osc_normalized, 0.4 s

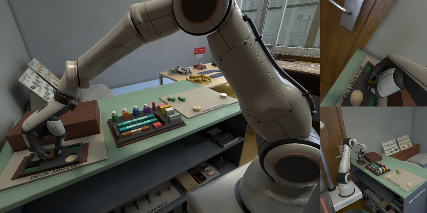R 500 533 42, 1 5 -100, 12 99 5, 7, tips 21 53 176, 33 81 178, 9 81 178, -14 58 85, -30 57 77. Base. Camera -72 372 419, 81 -38 -44, -44 -90 -5

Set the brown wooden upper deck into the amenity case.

[0.011, -0.068, 0.293, 0.000, 0.000, 0.000, 1.00, -0.001, -0.003, 0.006, 0.000, 0.000, 0.000, 0.000, 0.000, 0.000, -0.006, 0.004, -0.013, -0.004, 0.008, -0.020, 0.000, 0.000, 0.000]
